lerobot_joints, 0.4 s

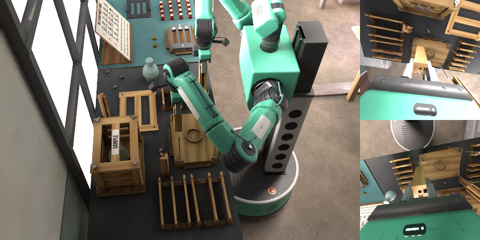R joints 143 11 -100 108 -39 78 -98, 347 62 345, 0 0 -100, -9 100 0, 31. L joints 125 59 -91 111 118 -110 -118, 461 306 356, 1 0 -100, 8 -100 0, 31. Torso joints 542. Base. Camera 446 1278 1472, 0 -63 -77, -100 1 -2
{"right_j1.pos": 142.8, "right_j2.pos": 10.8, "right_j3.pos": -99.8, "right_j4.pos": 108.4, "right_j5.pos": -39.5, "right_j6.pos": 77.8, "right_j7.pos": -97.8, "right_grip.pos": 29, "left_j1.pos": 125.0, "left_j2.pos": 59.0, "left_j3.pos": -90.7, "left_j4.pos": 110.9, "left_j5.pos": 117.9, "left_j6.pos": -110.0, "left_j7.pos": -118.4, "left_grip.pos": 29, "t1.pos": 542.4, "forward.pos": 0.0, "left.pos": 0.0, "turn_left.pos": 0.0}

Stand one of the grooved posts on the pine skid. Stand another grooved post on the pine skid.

{"right_j1.pos": 143.6, "right_j2.pos": 8.8, "right_j3.pos": -98.8, "right_j4.pos": 108.2, "right_j5.pos": -38.5, "right_j6.pos": 77.7, "right_j7.pos": -95.7, "right_grip.pos": 0, "left_j1.pos": 124.8, "left_j2.pos": 60.9, "left_j3.pos": -90.4, "left_j4.pos": 110.8, "left_j5.pos": 117.3, "left_j6.pos": -111.1, "left_j7.pos": -120.2, "left_grip.pos": 19, "t1.pos": 542.5, "forward.pos": 0.0, "left.pos": 0.0, "turn_left.pos": 0.0}
